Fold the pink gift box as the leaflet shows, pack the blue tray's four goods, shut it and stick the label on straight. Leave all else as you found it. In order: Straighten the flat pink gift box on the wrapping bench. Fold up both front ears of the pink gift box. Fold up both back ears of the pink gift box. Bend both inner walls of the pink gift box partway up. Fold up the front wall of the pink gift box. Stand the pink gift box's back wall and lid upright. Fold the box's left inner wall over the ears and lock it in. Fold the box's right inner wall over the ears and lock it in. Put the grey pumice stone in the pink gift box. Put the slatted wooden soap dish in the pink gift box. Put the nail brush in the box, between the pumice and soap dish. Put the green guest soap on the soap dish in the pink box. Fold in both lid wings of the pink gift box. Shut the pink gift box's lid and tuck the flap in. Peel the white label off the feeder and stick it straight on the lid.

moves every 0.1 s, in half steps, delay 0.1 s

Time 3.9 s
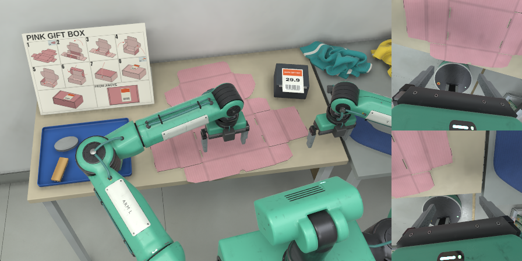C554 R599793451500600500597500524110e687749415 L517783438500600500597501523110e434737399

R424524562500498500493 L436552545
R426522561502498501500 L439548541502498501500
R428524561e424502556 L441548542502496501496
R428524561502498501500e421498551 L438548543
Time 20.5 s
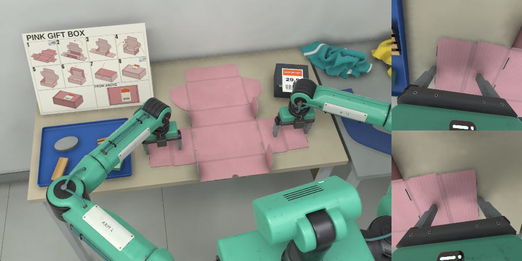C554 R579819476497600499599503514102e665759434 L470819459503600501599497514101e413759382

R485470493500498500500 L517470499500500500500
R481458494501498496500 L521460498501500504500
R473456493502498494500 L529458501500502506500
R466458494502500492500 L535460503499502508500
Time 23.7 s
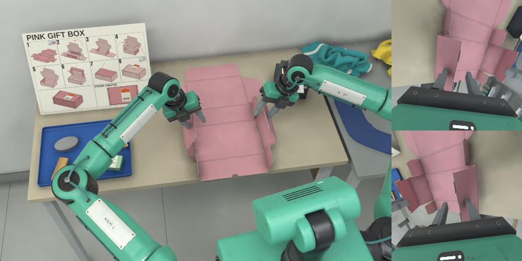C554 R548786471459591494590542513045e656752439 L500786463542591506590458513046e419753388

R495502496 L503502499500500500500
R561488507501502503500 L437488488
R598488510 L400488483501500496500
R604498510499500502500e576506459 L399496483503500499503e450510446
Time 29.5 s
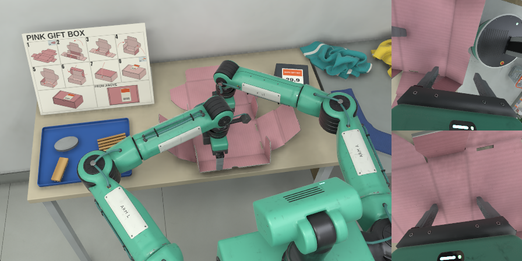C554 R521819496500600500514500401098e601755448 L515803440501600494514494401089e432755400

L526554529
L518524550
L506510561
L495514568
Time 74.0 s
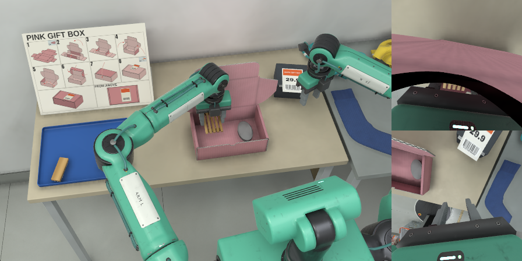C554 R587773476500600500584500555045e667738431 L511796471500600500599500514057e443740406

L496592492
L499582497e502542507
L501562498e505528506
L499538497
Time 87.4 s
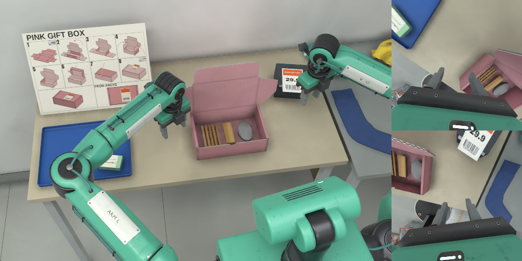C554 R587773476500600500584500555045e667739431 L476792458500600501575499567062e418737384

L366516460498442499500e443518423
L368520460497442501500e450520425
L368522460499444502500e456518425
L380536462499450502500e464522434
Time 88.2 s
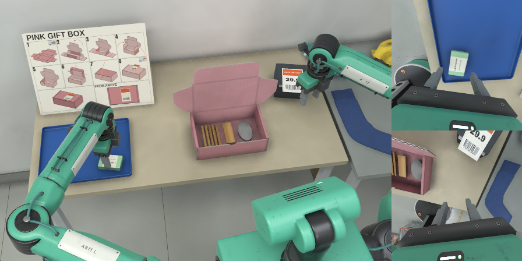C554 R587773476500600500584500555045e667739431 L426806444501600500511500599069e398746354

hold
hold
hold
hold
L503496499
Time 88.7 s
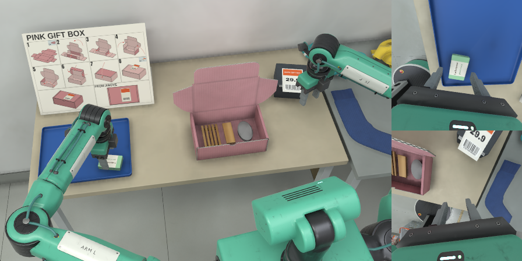C554 R587773476500600500584500555045e666739431 L425807444500600500510500599069e398746354

hold
hold
hold
L506522502500500500504
L509546505500502500500
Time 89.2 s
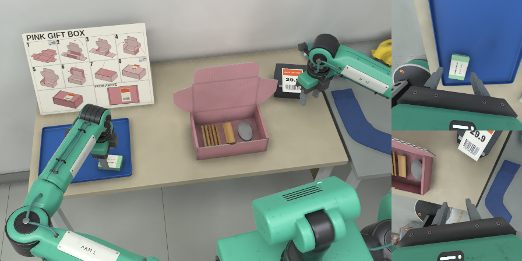C554 R587773476500600500584500555045e666739431 L425806444500600500510500599069e398746354

L506552502
L503540499
L501520498
hold
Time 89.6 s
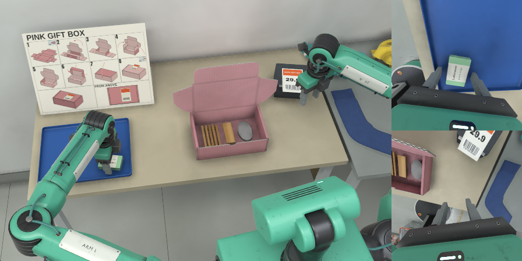C554 R587773477500600500584500555045e666739431 L426816445500600500511500599073e398750356

L503498499
L503498499500500500497
hold
L501498498500500500497
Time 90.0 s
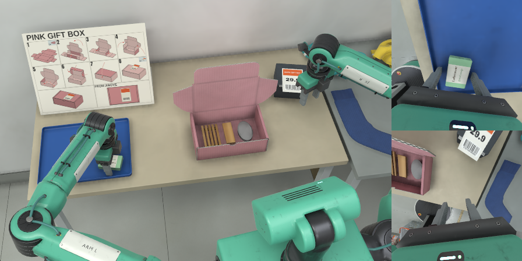C554 R587773476500600500584500555045e666739431 L426817445500600500511500599072e398750356

L501498498502500501497
L501498498502500501497
L501498498500500500497
L501498498500500500497
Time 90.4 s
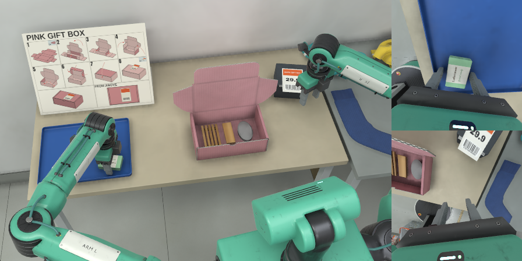C554 R587773476500600500584500555045e666739431 L426817445500600501511499599066e398750355

L501498498500500500497
L501498498500500500497
L501496498500500500497
L503498499499500502497
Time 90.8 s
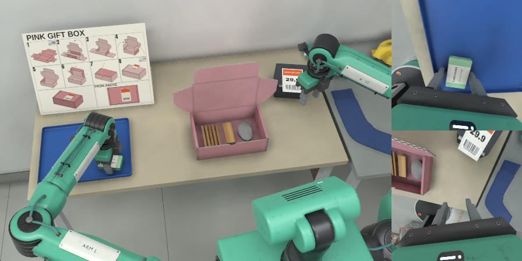C554 R587773476500600500584500555045e666739431 L426817445500600500511500599060e398750356

L503498499499500502497
L503498499500500500497
L501498498500500500497
L501498498500500500497
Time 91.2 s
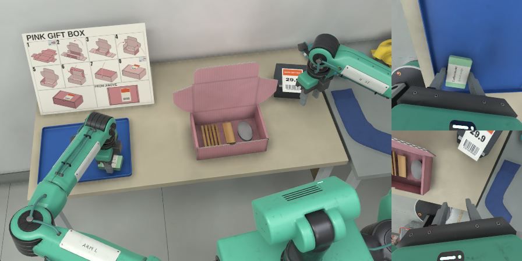C554 R587773476500600500584500555045e666739431 L426817445500600500511500599054e398750356

L501498498500500500497
L500498500500500500497
L501498498500500500497
hold
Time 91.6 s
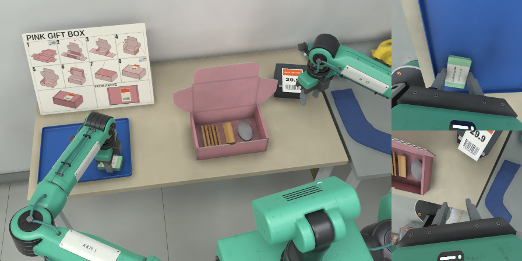C554 R587773476500600500584500555045e666739431 L426817445500600500511500599050e398750356

hold
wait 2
L504446499e503478503
L514398502500506500500e506462506
L543388511502528501500e514458521
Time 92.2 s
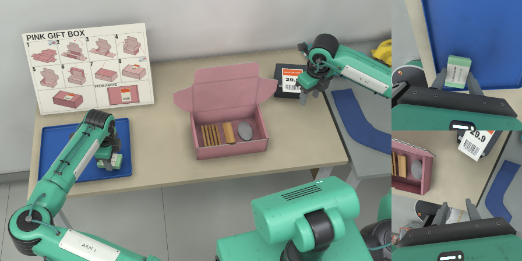C554 R586773477500600500584500555045e667738431 L427810445500600500511500599050e398749356

L574412519500548500500
L600442528500560500500
L614466530500562500500
L620480532500562500500e544486575
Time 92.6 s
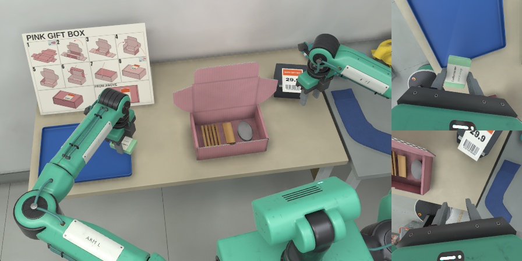C554 R587773476500600500584500555045e666739431 L443794450500600501545500589050e402741363

L620482532500560500500e551482577
L620484532500560500500e557486579
L620488532500560500500e561492578
L622494532500560500500e568494578
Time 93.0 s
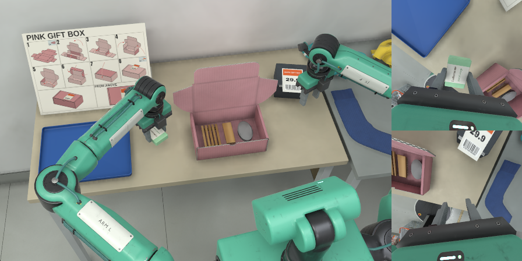C554 R587773476500600500584500555045e666739431 L468791456500600500579500561050e412738378

L622500532500560500500e574500578
L620502532500556500500e576504572
L618504533501548498500e581506570
L614514538501530498500e586512567
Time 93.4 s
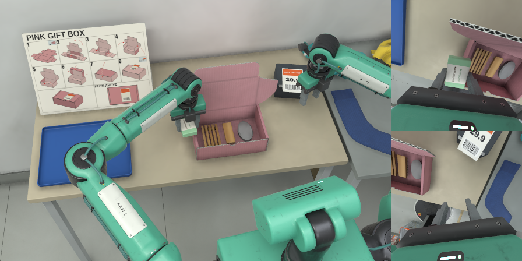C554 R587773477500600500584500555045e667738431 L494792463500600500597501523050e427737394

L602522536e586514561
L562518524
L521504507
hold
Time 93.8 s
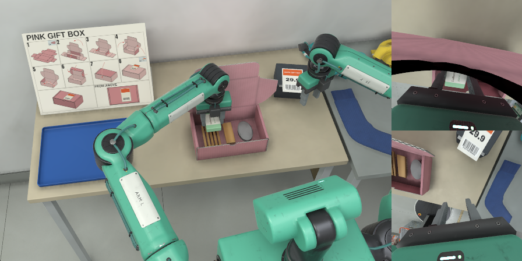C554 R587773477500600500584500555045e666738431 L512795470500600499599500514050e443739405

hold
hold
hold
hold
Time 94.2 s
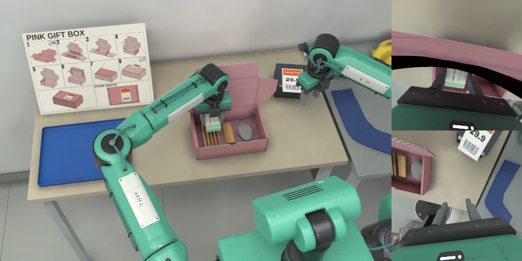C554 R587773476500600500584500555045e667738431 L511795470500600500599500514050e443739405

L497500497
hold
hold
hold
L497532497
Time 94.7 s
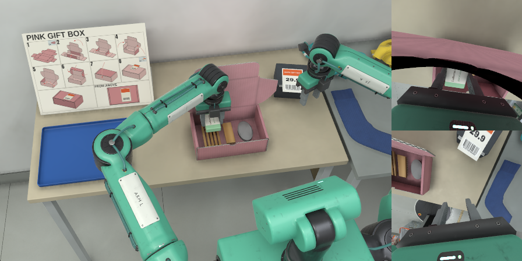C554 R587773476500600500584500555045e667738431 L511795470500600500599500514050e443739405

L497566497
L496580499
L498566499e504532508
L499550497
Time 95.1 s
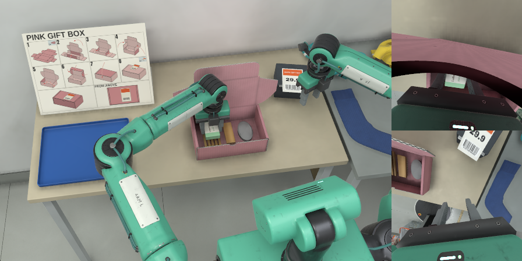C554 R587773477500600500584500555045e667738431 L511808470500600500599500514050e442745406

L499532496
L499514496
hold
hold
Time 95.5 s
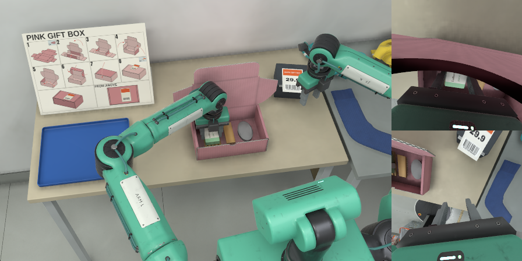C554 R587773476500600500584500555045e667738431 L511814469500600500599500514050e442749406

L499500497500500500508
hold
hold
hold
R485488501 L500466500
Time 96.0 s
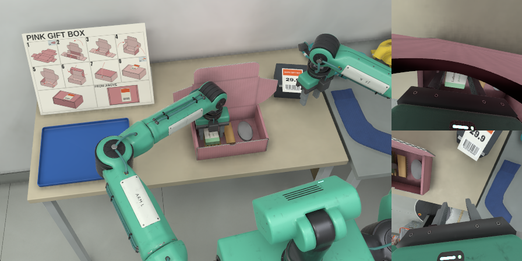C554 R587773476500600500584500555045e667738431 L511815469500600500599500514058e442749406

R460472506 L500410500502502501500
R440458510504496501510 L490368497504512499504e497438489
R431454512505490504500e442472524 L475358494507530498500e484432478
R433454514506488506509 L456364494507542498509
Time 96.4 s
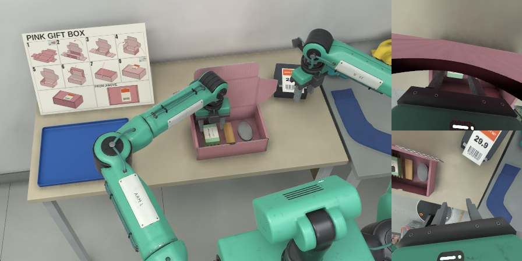C554 R580768478500600500583500556055e660736434 L510799470500600501599500511058e441741405

R433456519508486507500 L435374494509548499500
R438468529509486505509 L422382496509548499509
R444482545509486505500 L415386496509548499500e461466458
R457500558508486507504 L423414524509544499500e482476478
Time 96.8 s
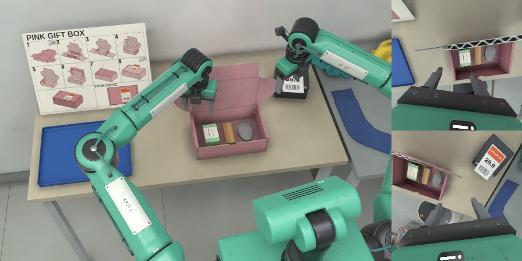C554 R566760483496600505577500564073e649731438 L498772469503600507598499478070e433731397

R473516565507490504500 L440464571506534500500e519498514
R489520555503494503500 L464502581504522501500
R499514531 L486510546
L497502510502502501503
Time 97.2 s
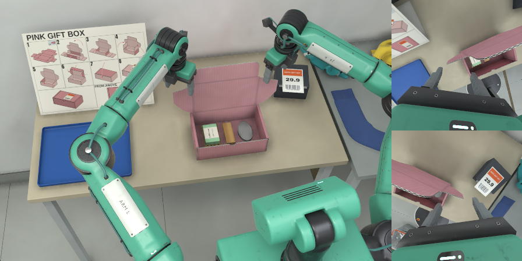C554 R559762495492599508572500569077e641732442 L485762480506599510589499454070e434729397

hold
hold
hold
hold
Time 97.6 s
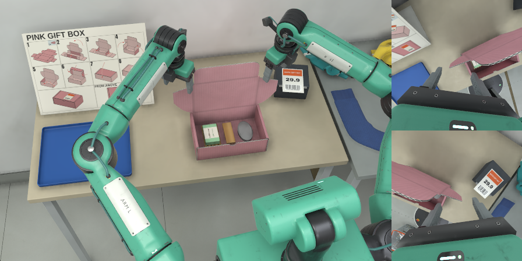C554 R560762496491599509572500570077e641732442 L484762481506599511588500453073e434729397

hold
hold
hold
hold
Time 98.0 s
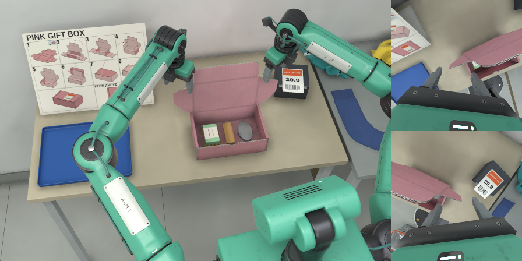C554 R560763496491599509572500570077e641732442 L485763482506599511588500453073e434729397

R499496497
R499496496
hold
hold
R499498497
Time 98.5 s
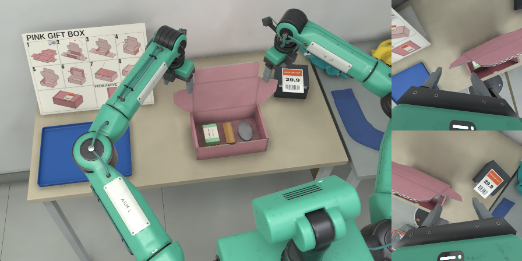C554 R559762496491599509572500570077e641732442 L485763482506599511588500453073e434729397

hold
R499510496500496500493 L498512499500504500496
R502534492498490499500 L496534501498508499500
R502556492496490499500 L495556503496508499500
R500566494 L497568501
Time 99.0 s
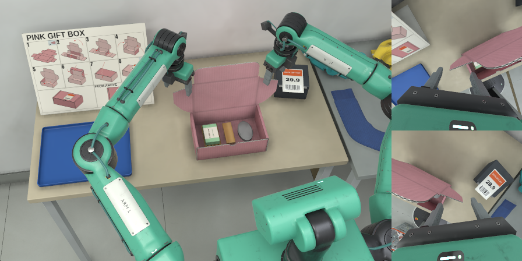C554 R560767495491599507569501573070e641734442 L484767482507599510587499450069e434731397

R501554490500500500460 L502554492499502502460
R501526477502500501460 L507526479501502503460e491508495
R498502468500500500460 L512502470500500500460
R491496462500500500470 L519494466501500498471
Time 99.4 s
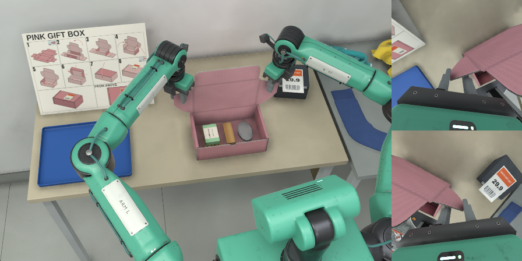C554 R560777492492599507568501573021e644739442 L484777480506599509586499448021e432736397

R487496467500500500500e501492498 L518496470
R494498473 L512498476
R495496482 L510496482
hold
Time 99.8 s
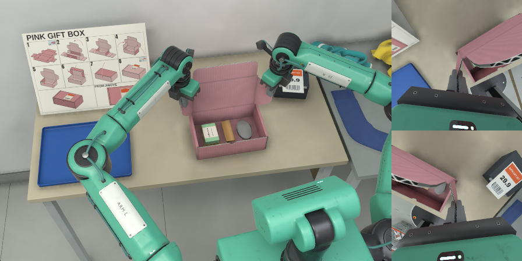C554 R557777486492599507567500574002e645738442 L489777475506599509585499448002e430736395

R497496495
hold
hold
R492500487508520502500 L514498490506472500500
R484502476513540504500 L524502478515444499500
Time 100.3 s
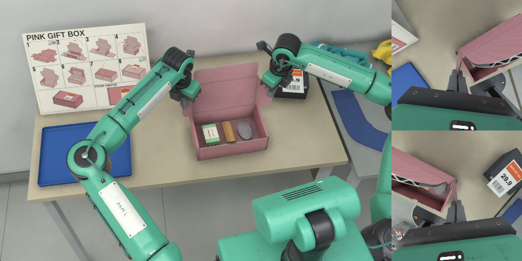C554 R557776485492599507568501573002e645738442 L489777474506599509586499449002e429736395

R481508467522554509500 L528506471523434499500e485486483
R479512462525558512500 L528508471528436496500e485486483
R481516460529556515500 L528512471533442496500e486492485
R482520465531550516500 L525516474535450494500e487498488
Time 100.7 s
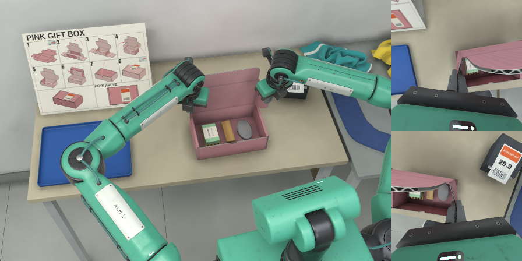C554 R553778479492597524589496545002e648737440 L494779469499597525599504490002e426733392

R486522472528540517500 L519518479533460494500
R490522478527530515500 L514516481531470495500
R496524480528518511500 L510520482532482500500
R502528480532510510500 L506522481535490503500
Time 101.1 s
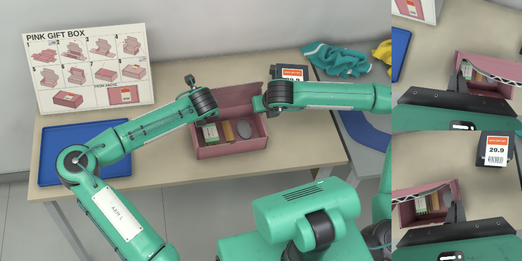C554 R550783474492588547599501516002e648737440 L498782465491588547598499520002e424733389

R504530480535504509500 L504524480536496505500
R504532480536502507500 L502526480538498506500
R505534485536500505500 L502528482537500508500e492522499
R506534487536500505500 L500530485537502510500
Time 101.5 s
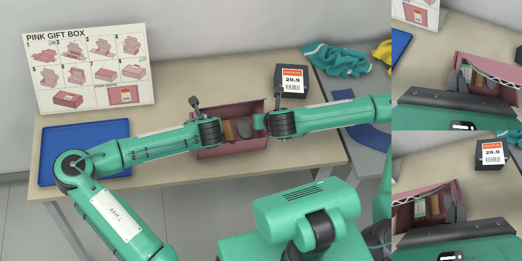C554 R550789470488572569599504513002e650741440 L500788461487572568597496523002e421737388

R507534490535498503500 L500528487536504511500
R507532492534496500500 L497528489532504512500
R506520495521496498500 L498516493520502509500
R503508499
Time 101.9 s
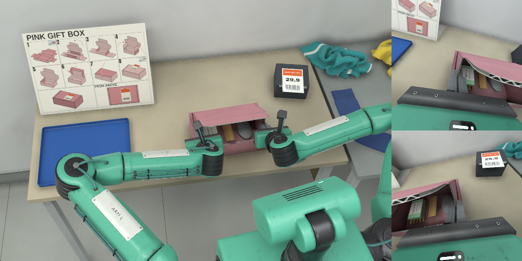C554 R551796468485551585599502516002e649747442 L500794458485551584598498519002e420743389

hold
hold
hold
L501498498503500499522
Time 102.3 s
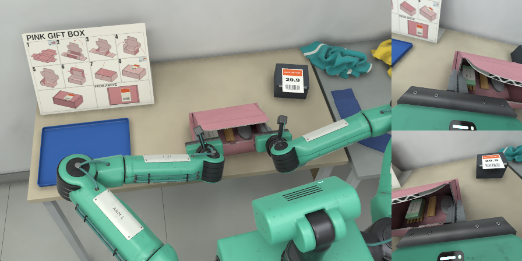C554 R551797468484549586598501517002e649748442 L499795458484549586598499518002e421745389

hold
R501498498 L499498497500500500500
hold
L501494492
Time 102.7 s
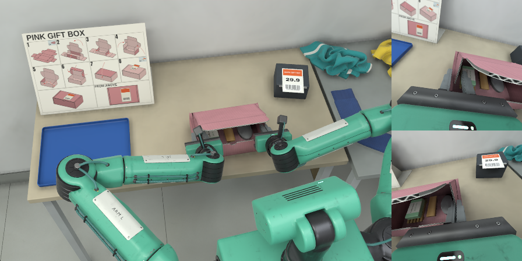C554 R552797468485549586599501517002e649748442 L499795458485548586598499518024e420745389

L498476461e492484487
L489456436500500500505e476468469
L457448451494510498500e441468422
L426450487487524496510e410476373
